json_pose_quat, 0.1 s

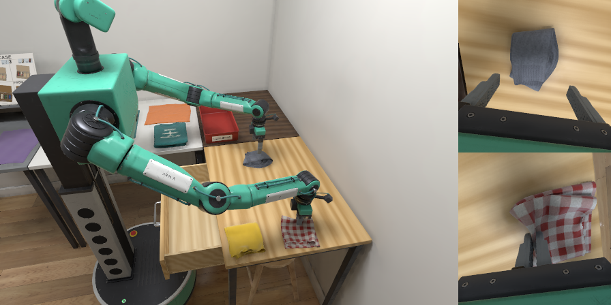R 759 -267 834, -1 -6 -100, -15 -99 6, 6. L 683 173 920, -1 1 -100, -2 -100 -1, 110. Base. Camera 369 -907 1739, 12 78 -62, 99 -16 -1
{"right": {"position": [0.759, -0.267, 0.834], "rotation": [0.032, 0.997, -0.076, -0.004], "gripper": 0.006}, "left": {"position": [0.683, 0.173, 0.920], "rotation": [0.003, -1.000, 0.010, 0.006], "gripper": 0.110}, "base": [0.000, 0.000, 0.000]}

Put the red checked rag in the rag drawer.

{"right": {"position": [0.750, -0.276, 0.886], "rotation": [0.031, 0.997, -0.077, -0.004], "gripper": 0.004}, "left": {"position": [0.683, 0.173, 0.921]}}
